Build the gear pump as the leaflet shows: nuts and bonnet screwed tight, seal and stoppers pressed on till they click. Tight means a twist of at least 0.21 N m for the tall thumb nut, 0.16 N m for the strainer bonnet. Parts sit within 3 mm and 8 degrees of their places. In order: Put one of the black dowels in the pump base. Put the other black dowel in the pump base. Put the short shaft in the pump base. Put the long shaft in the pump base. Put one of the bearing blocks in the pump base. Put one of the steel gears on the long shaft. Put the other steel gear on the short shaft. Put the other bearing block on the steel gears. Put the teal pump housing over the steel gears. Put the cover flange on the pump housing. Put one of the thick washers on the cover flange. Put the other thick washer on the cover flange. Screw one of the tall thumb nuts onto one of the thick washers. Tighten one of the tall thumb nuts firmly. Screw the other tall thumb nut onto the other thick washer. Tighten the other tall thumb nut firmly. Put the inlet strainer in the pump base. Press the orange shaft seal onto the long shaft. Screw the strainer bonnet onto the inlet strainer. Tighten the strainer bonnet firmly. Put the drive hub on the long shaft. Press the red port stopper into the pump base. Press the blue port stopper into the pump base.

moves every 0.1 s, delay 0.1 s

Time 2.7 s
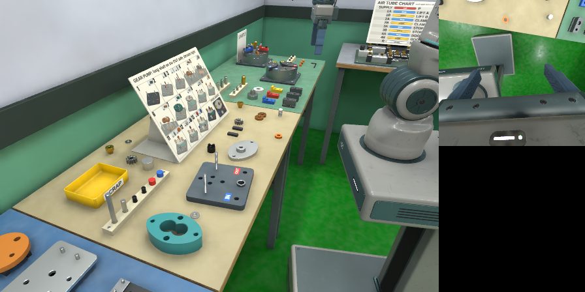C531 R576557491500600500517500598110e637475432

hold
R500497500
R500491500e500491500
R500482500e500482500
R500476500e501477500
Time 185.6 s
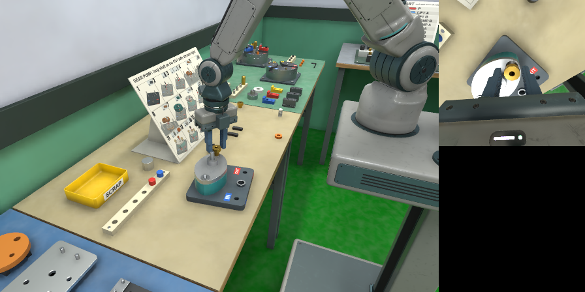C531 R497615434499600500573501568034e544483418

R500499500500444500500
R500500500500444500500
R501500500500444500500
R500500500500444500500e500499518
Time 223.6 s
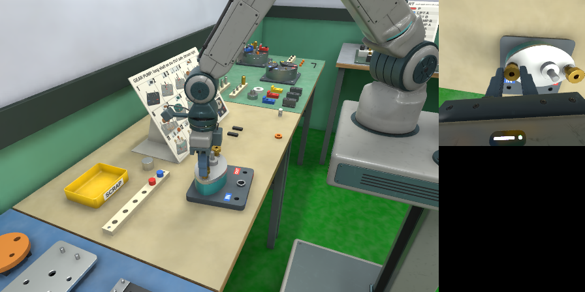C531 R490614407499600500543500590026e545486403

R503500500499560499500
R503500500499560499500
R503500500500559500500
R502500500500559500500
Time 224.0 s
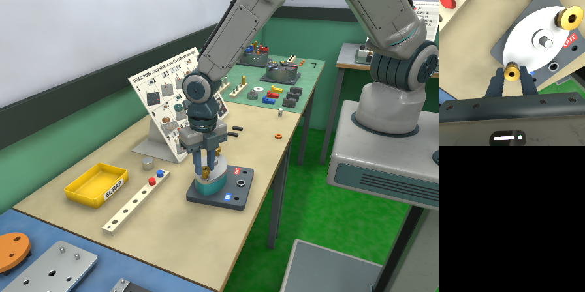C531 R490615407499600500597501526026e546489394

R502500500500560500500
R502500500500560500500e505512475
R501500500500559500500
R501500500500559500500
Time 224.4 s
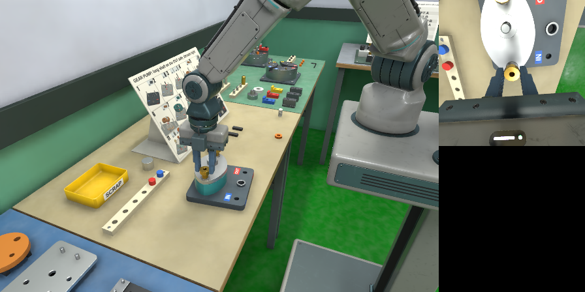C531 R490615407500600500588500452026e548493384

R501500500500560500500
R501500500500560500500
R501500500500559500500e505517478
R500500500500557500500
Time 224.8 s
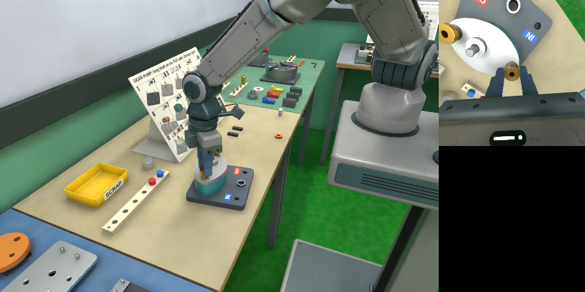C531 R490615407500600500521500402026e550499375

R500500501500544500500
R500500501500527500514
R500500501500506500508
R501500500500486500500
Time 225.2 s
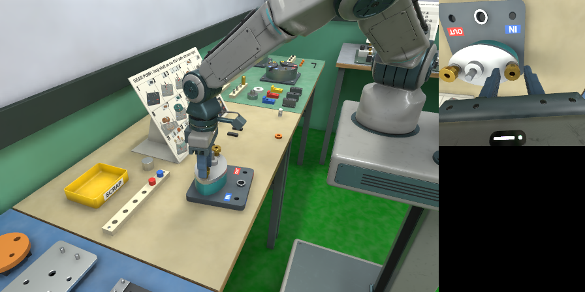C531 R490615407500600500479500402034e551503372

R501500500500464500500
R500500501500449500500e496489514
R500500501500442500500
R500500500500440500500
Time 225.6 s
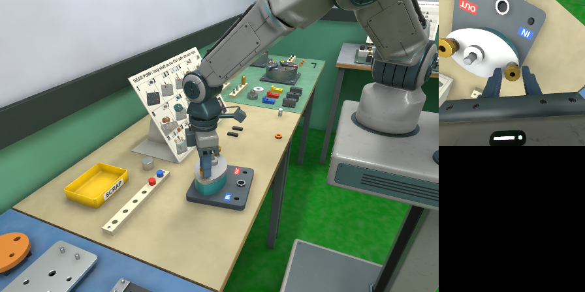C531 R490615407500600500552500415034e550498377

R500500500500440500500
R500499500500441500500
R500499500500441500500
R500500500500440500500e496490520
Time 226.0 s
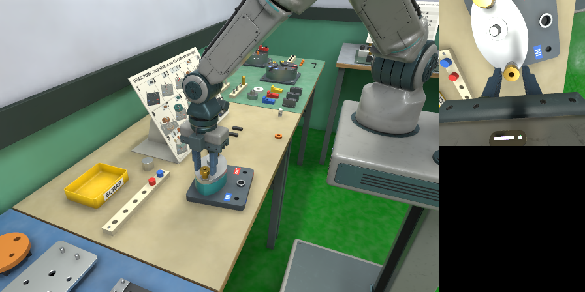C531 R490615407500600500599500484034e548492387

R500500500500440500500
R500500500500441500500
R500499500500441500500
R500500500500441499500
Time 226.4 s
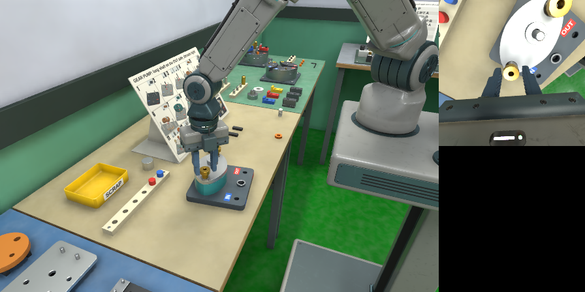C531 R490615407500600500583500556034e546488396

R500500500500441500500
R500500500500441500500
R501499500500440500500
R501500500500440500500
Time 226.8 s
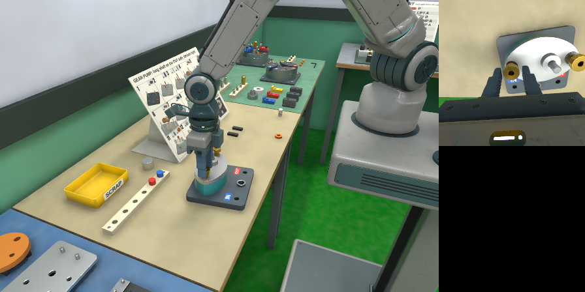C531 R490615407500600500510500599034e544486406

R500500500500441500500e496498520
R500500500500441500500
R500499500500441500500
R500500501500441500500
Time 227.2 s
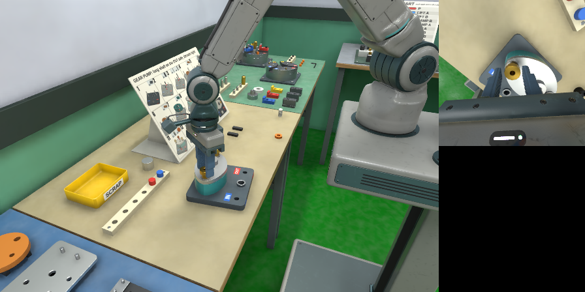C531 R490615407500600500424500565034e542485415

R500500500500441500500
R500500500500441500500
R500500500500441500500
R500500500500441500500e496502519
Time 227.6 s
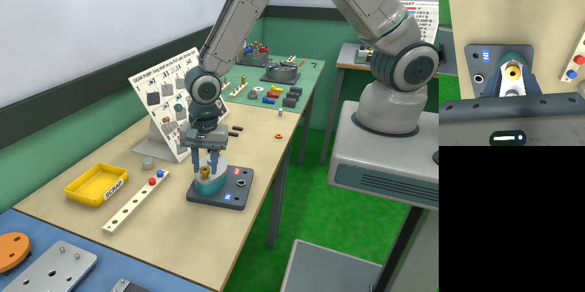C531 R490615407500600499401500484034e541485425

R500500500500441500500
R501500499500440500500
R501500500500440500500
R501500501500441500500
